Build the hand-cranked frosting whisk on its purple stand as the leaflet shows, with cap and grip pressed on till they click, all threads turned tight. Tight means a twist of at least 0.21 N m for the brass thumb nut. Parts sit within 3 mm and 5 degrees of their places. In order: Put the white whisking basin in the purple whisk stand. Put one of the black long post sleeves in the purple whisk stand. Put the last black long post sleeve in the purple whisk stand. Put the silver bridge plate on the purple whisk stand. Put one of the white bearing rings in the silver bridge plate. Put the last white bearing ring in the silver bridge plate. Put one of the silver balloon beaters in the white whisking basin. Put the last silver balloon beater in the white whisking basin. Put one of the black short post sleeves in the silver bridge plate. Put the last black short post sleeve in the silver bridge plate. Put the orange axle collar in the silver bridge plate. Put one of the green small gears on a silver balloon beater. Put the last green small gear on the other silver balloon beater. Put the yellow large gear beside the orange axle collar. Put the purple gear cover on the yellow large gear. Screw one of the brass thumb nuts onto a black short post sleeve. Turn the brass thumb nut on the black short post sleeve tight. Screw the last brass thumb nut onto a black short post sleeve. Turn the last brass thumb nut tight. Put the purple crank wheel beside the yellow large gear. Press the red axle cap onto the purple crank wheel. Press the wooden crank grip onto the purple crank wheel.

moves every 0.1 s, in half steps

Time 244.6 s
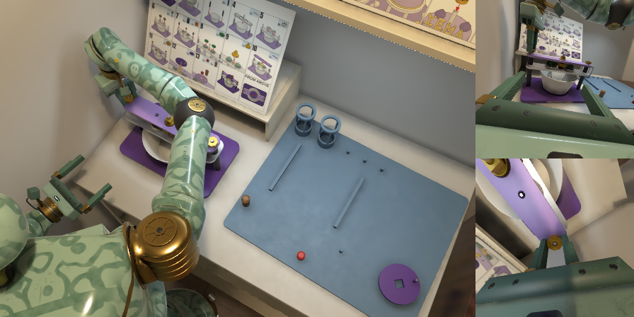C564 R417757421501600501422501438027e471709373 L400760367570494572572500430110e350770256

hold
hold
R499498498
R499498498500476500500
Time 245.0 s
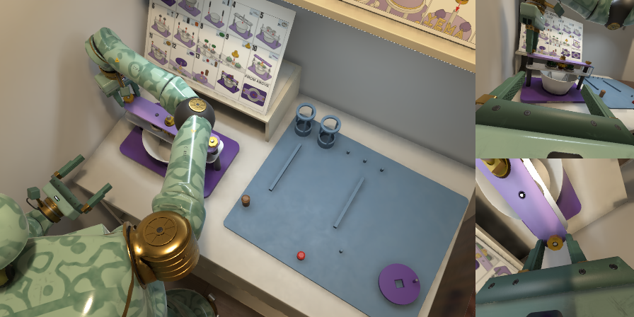C564 R417757421501600500423501436042e471709373 L400760367570494572572500430110e350770256

R499498498500434500500
R500498500500406500500
R500500500500398500500
R499500498500398500500
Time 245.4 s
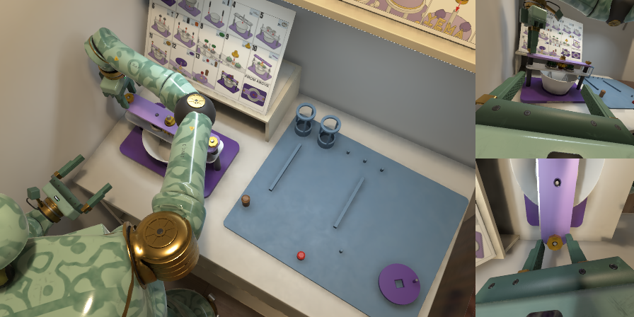C564 R417757421502600501483501402042e472705374 L400760367570494572572500430110e350770256

R499498498500398500500
R500498500500398500500
R502498499500398500500
R502498499498398501500
